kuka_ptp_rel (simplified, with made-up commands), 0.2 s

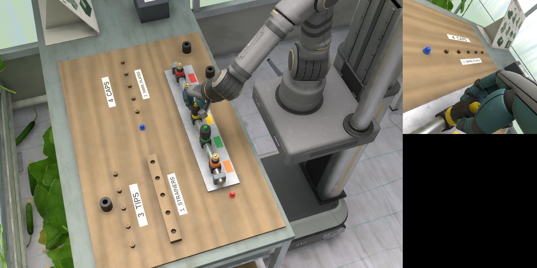R joints 107 1 124 131 -48 55 112, 395 -10 91, 0 -1 -100, 42 -91 1, 21, tips 8 22 104, 21 54 105, 5 57 105. Torso joints 511. Base. Camera 626 767 1135, -17 -54 -82, -95 30 0

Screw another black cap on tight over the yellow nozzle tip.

PTP_REL {A1 -0.16, A2 0.02, A3 -0.14, A4 0.00, A5 -0.01, A6 0.02, A7 0.02}
GRIP(6.1)
SET_thumb({thumb_x -7.5, thumb_y -13.7, thumb_z 6.8})
SET_index({index_x 1.1, index_y 7.0, index_z 2.5})
SET_middle({middle_x 0.5, middle_y 6.7, middle_z 2.9})
